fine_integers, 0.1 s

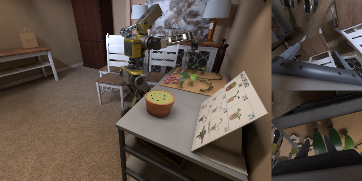R 539 -293 874, -26 -13 -96, 44 -90 0, 48. L 302 280 1046, 14 0 -99, 0 100 0, 110. Base. Camera -801 -1104 1244, 51 73 -46, 82 -57 0
53867,-29339,87404,29653,6941,-4340,4794,30173,27990,104578,-4,30038,-20,11000,0,0,0

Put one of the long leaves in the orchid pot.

53663,-29512,84084,29655,6944,-4319,4794,30173,28012,104574,-4,30040,-17,11000,-19,-4,-3
